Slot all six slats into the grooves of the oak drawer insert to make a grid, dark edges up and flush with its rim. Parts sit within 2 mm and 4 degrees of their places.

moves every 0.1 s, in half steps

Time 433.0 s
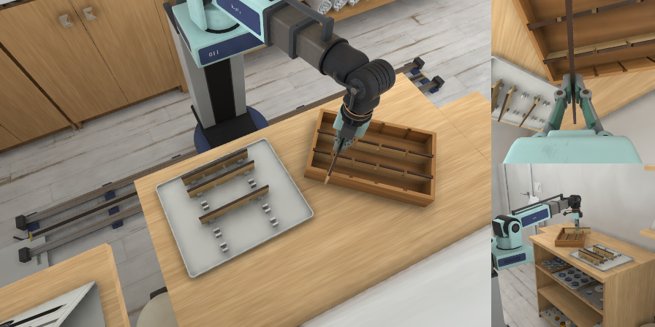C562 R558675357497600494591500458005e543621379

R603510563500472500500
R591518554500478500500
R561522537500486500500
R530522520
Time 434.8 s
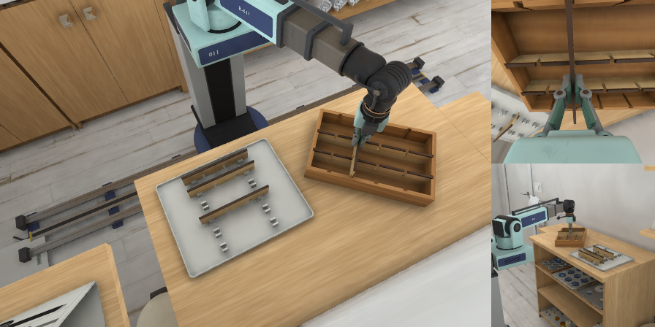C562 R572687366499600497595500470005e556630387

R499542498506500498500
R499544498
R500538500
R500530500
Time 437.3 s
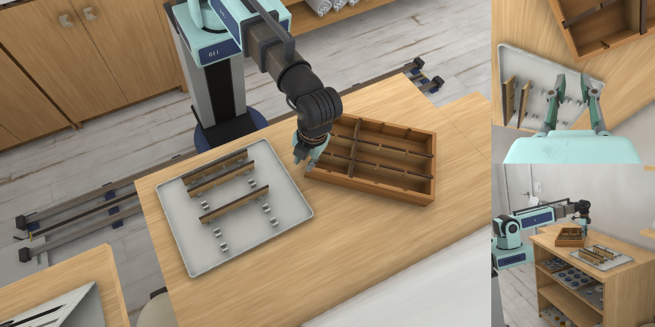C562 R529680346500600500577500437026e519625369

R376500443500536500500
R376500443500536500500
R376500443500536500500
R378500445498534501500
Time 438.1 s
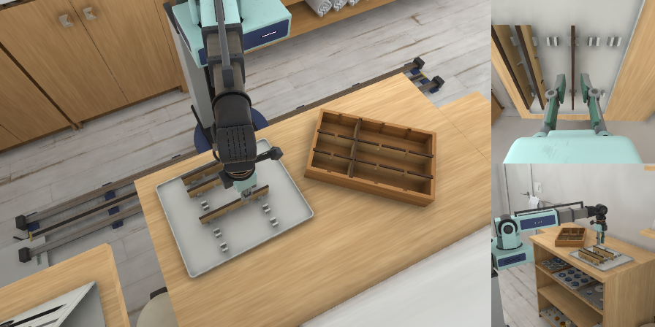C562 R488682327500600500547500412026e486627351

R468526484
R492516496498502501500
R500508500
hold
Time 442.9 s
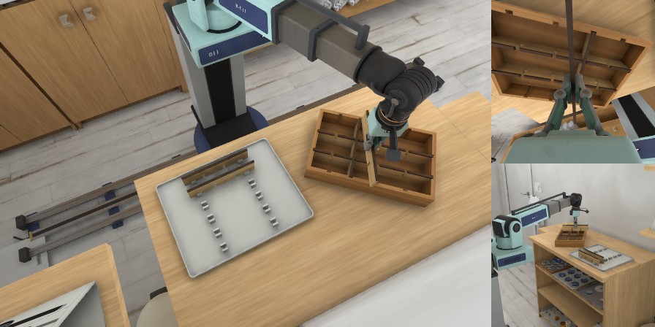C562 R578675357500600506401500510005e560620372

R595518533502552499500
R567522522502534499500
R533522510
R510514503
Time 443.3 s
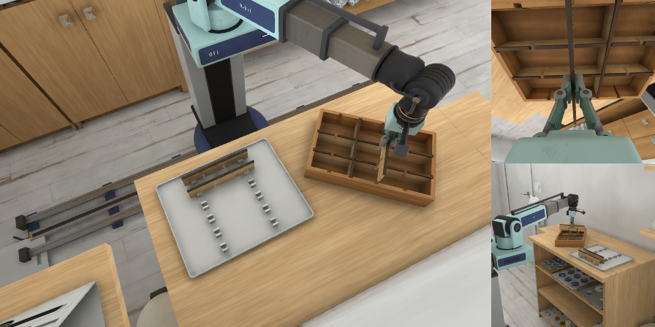C562 R588679361502600506404500530005e570623375

hold
R500502500
hold
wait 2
R499514498
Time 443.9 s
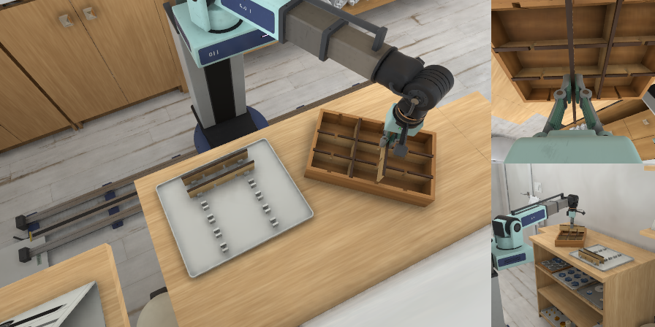C562 R588679361502600506404500530005e570624375

R499526498
R498530497
R498522497498500501500
R499518498496500501500
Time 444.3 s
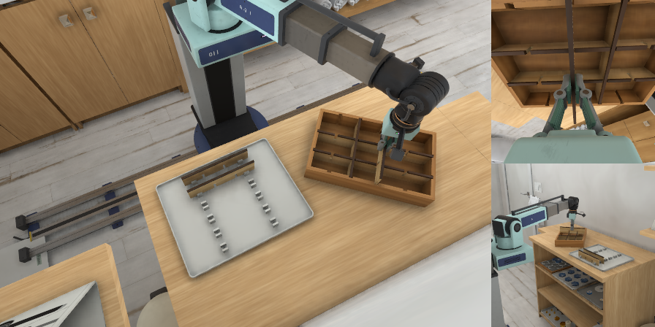C562 R588684360502600506404500530005e570628375

R500520500494500502500
R500530500492500503500
R501538502492500503500
R501544502494500502500
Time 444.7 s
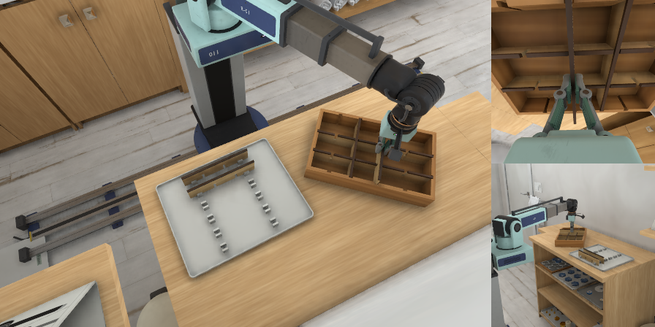C562 R588689361500600502404500530005e571631377

R500546500496500501500
R500538500
R500530500
R500518500
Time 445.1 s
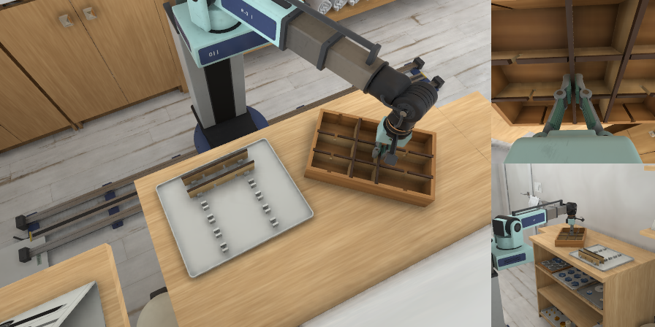C562 R588695361500600500404500530005e571637379

hold
hold
R500504500500500500520
hold
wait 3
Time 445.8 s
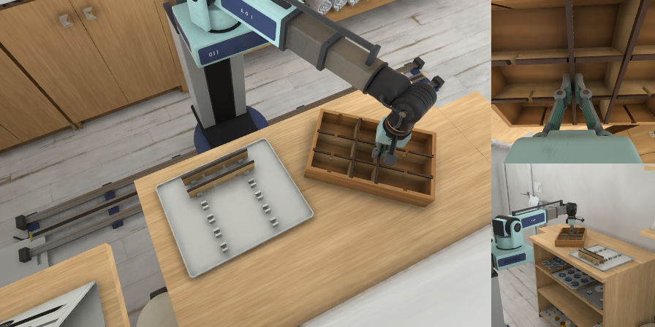C562 R588695361500600500404500530010e571638379

hold
hold
hold
R500496500
R500474500
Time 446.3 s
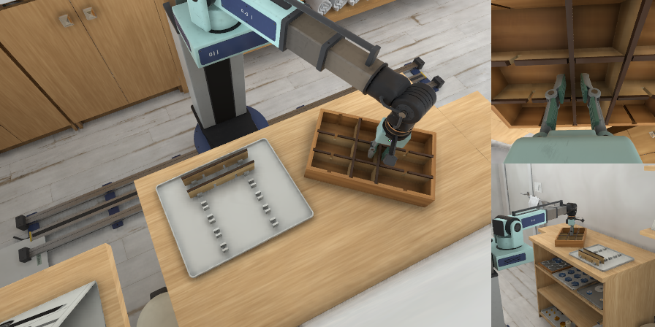C562 R588696361500600500404500530026e571638379

R494448499
R473424498500494500500
R445418497500486500500
R412438496500466500500
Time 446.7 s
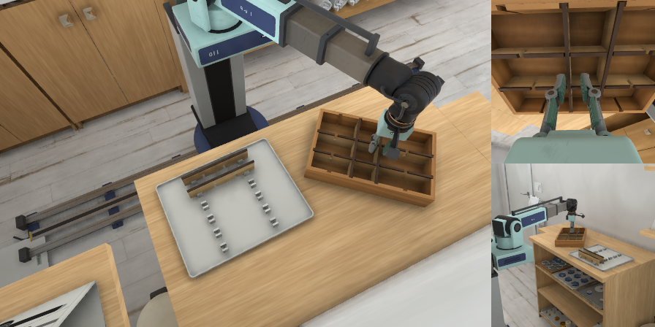C562 R584685360500600500404500527026e567629379

R392464497500450500500
R379488496501436502500
R378496495501430502500
R379500496500428500500
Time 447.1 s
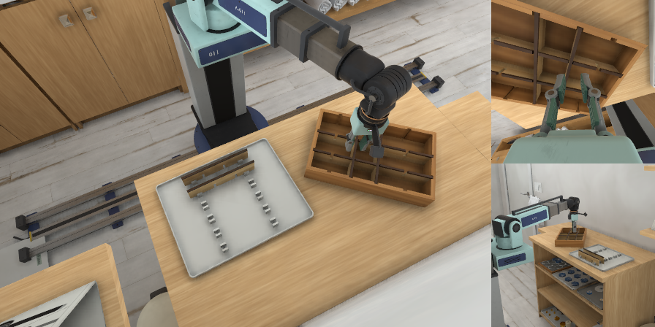C562 R565680359500600500400500493026e550625379

R381500495500426500500
R381500495498426501500
R381500495498426501500
R381500495498428501500
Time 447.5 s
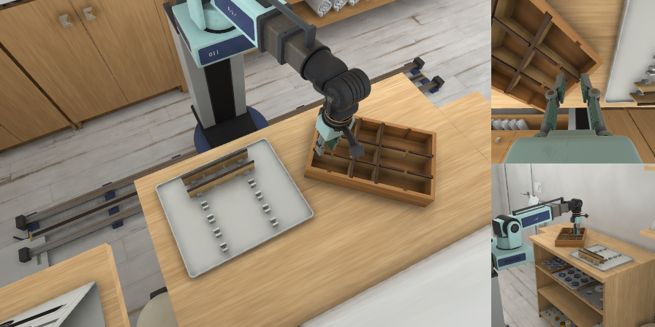C562 R547680358500600500410500457026e532625380

R381500495501428502500
R381500495501428502500
R381500495501426502500
R381500495498426501500
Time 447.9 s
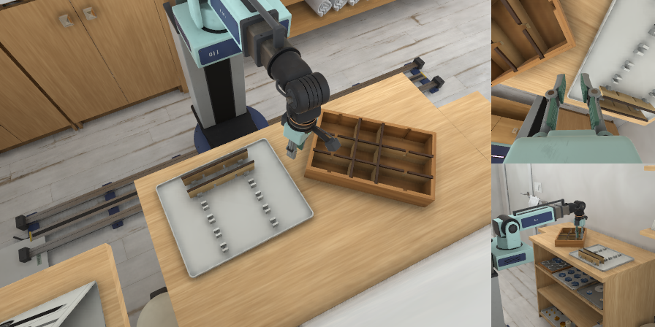C562 R524680357500600501440501420026e514625380

R381500495498426501500
R381500495498428501500
R381500495500428500500
R381500495501426502500
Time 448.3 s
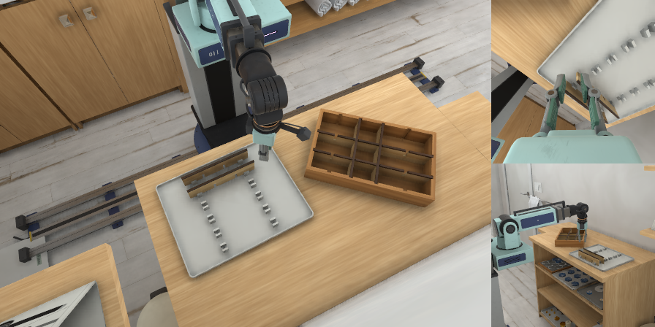C562 R503680356500600500479500402026e497625380

R381500495500426503500
R381500495498426501500
R382504497498428501500
R388514497500438500500
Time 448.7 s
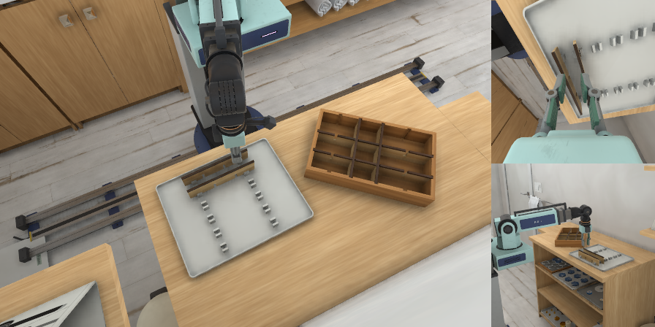C562 R483680355501600500523500403026e480626380

R400524498501450502500
R433528498501470502500
R466526498
hold
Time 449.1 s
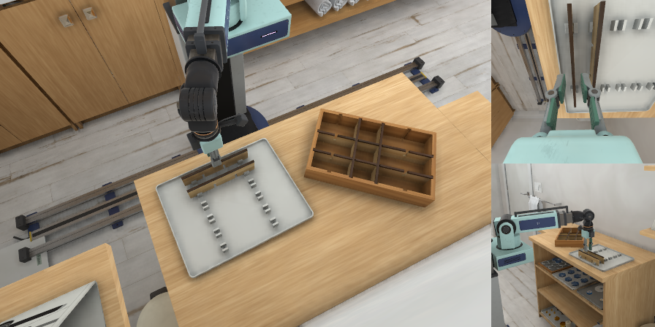C562 R470684354500600501544500410026e470629379

R499508498
R502502499498500501500
hold
hold
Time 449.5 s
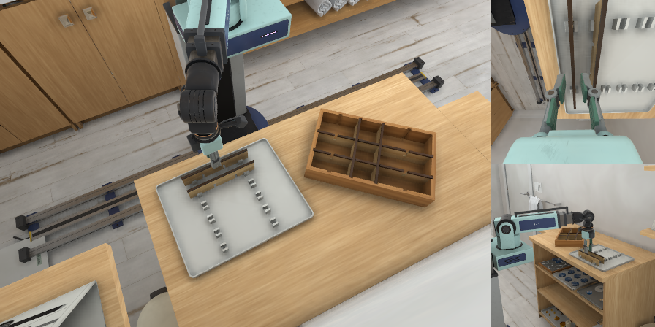C562 R469686354500600500544500410026e470630379

hold
R500524500
R500548500
R500560500
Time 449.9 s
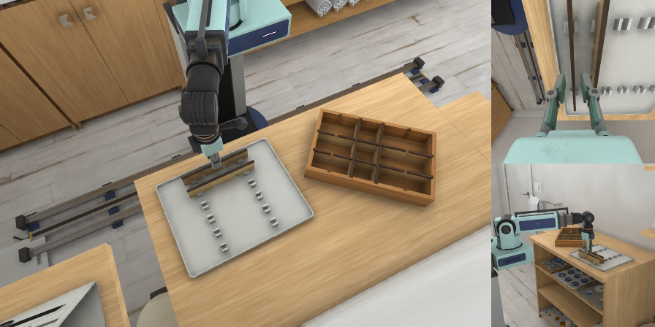C562 R470689354500600500544500410026e470632379

R500552500
R500532500
hold
hold
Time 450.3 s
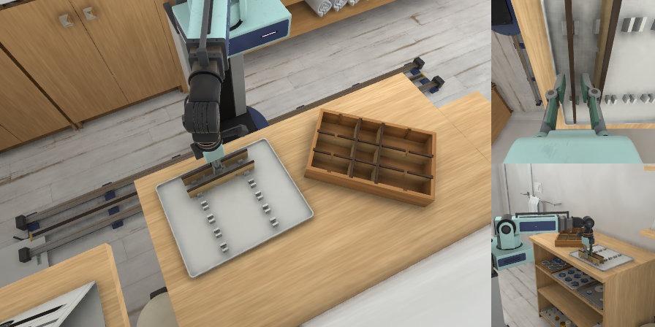C562 R470696354500600500544500410026e470638379

R500500500500500500474
hold
hold
hold
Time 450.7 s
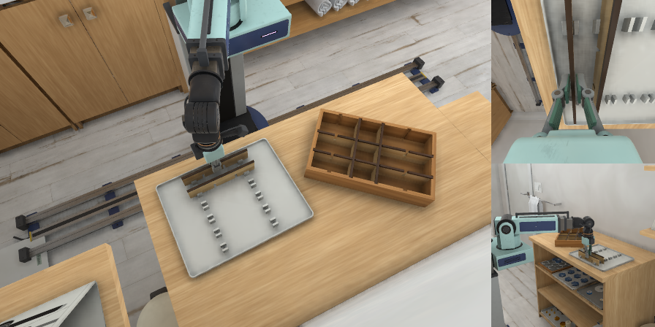C562 R470696354500600500544500410005e470638379

hold
hold
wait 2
R500478500
R501450502
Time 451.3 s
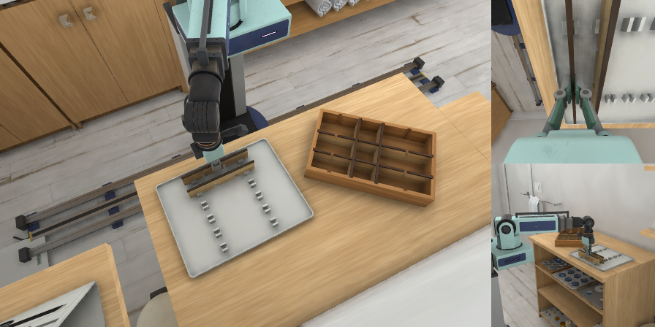C562 R470695354500600500544500410005e470637379

R504416502
R515398504500498500500
R546406508500490500500
R581426514501482502500
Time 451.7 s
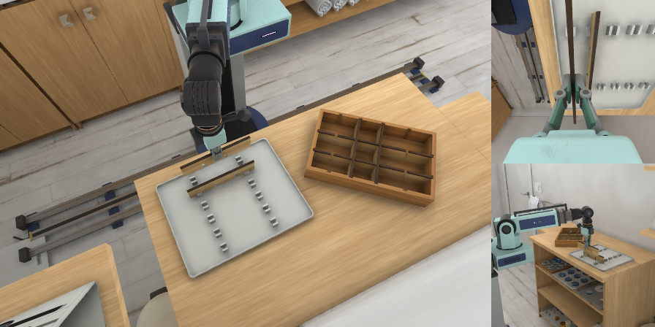C562 R474678355500600500547500412005e472625380

R612458518500474503500
R627480522500468503500
R631494524498464501500
R633498522498462501500
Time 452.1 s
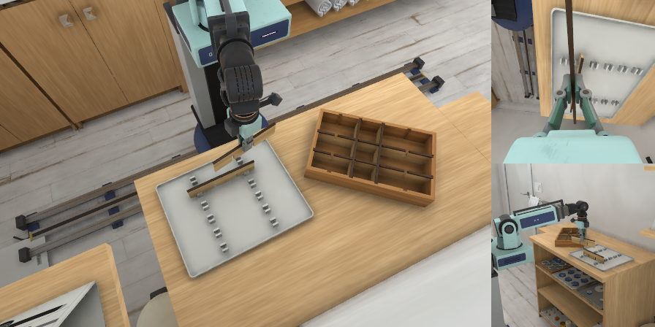C562 R495674359497600499562501422005e489621383

R633500522497462500500
R634500521497462500500
R633500522499462498500
R633500522500462500500
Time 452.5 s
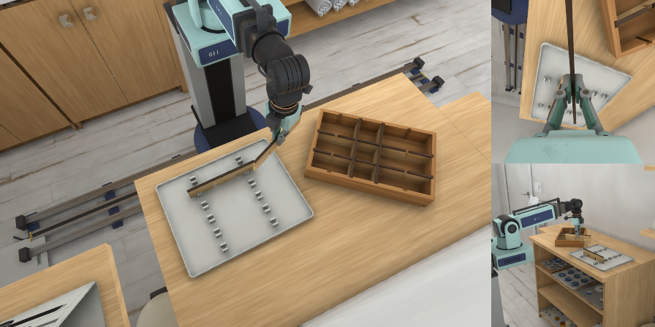C562 R515674363497600497577500436005e508621387

R633502522498462501500
R633502522498464501500
R633502522497464500500
R631502521497464500500
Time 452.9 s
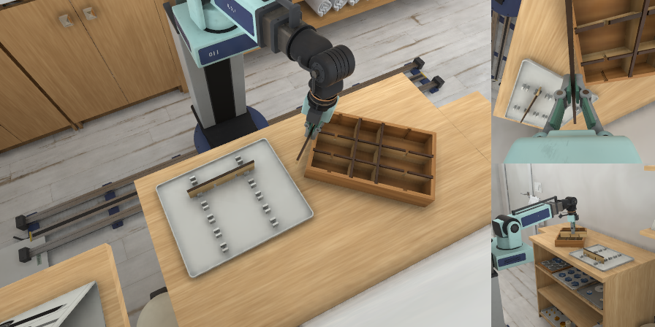C562 R540675367497600495590501456005e526621391

R623510520499468498500
R609516518499474498500
R572522513500484500500
R538522507
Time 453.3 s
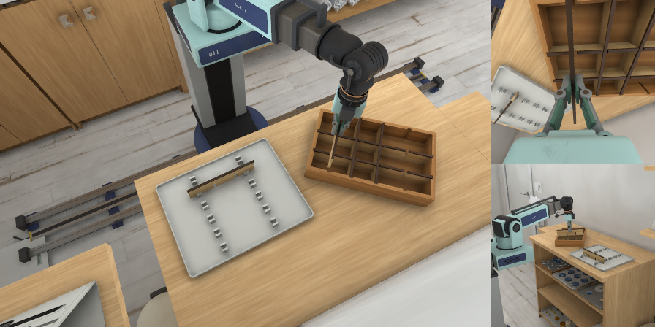C562 R557677370497600494595501470005e542623393

R511516502
hold
hold
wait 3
R498514501
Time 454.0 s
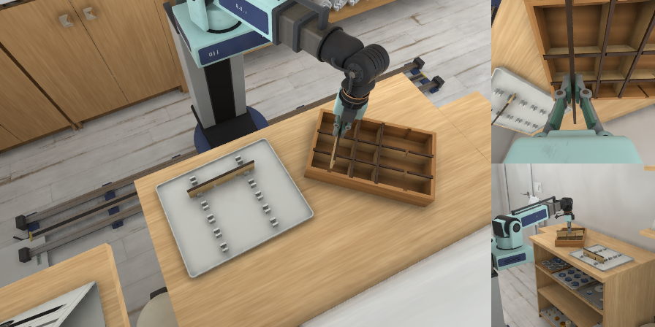C562 R558679370497600494595501470005e543624393

R498526501
R500528503
R501520504502500499500
R501518502503500498500
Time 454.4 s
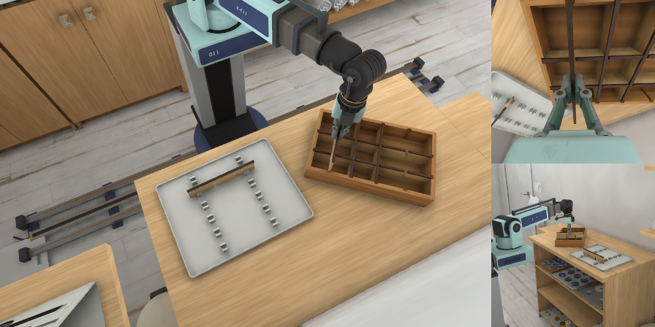C562 R558683371497600494595501470005e543628393

R500520500508500497500
R499530496508500497500
R499536496508500497500
R498542497506500498500
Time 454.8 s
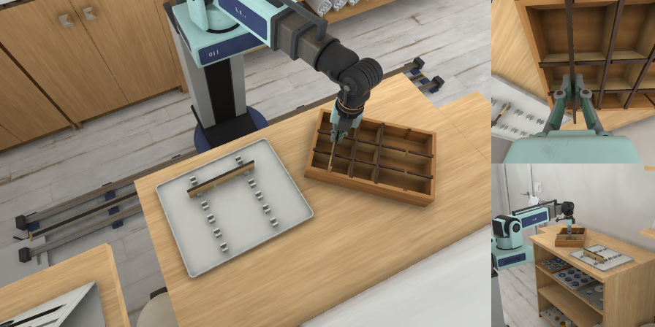C562 R558688370499600498595500470005e542631391

R499544498
R500538500
R500530500
R500518500
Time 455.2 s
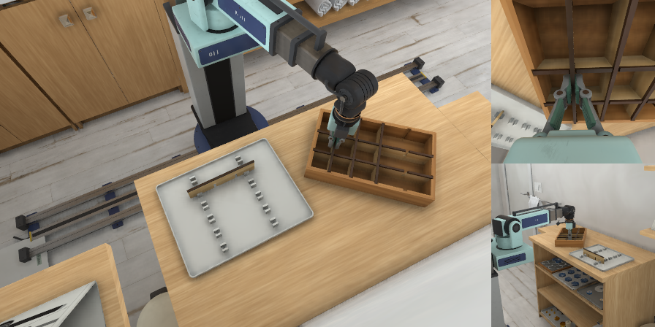C562 R558694370500600500596500470005e542637390

hold
hold
R500502500500500500520
hold
hold
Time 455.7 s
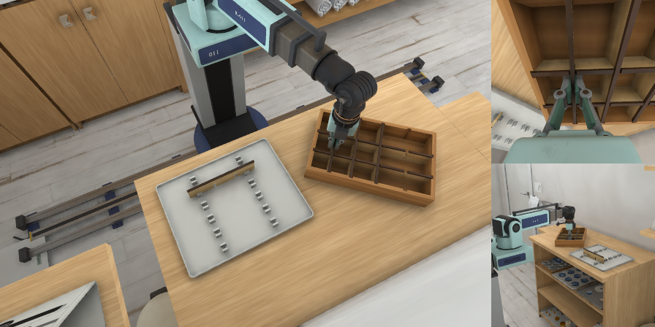C562 R557695370500600500596500470006e542637390

hold
hold
R500500500
R500496500
R500474500
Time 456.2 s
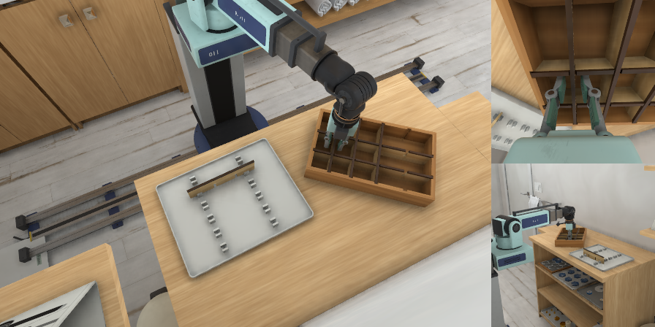C562 R557695370500600500596500470026e542638390

R496446498
R471424492500504500500
R442420484500510500500
R408442475500520500500
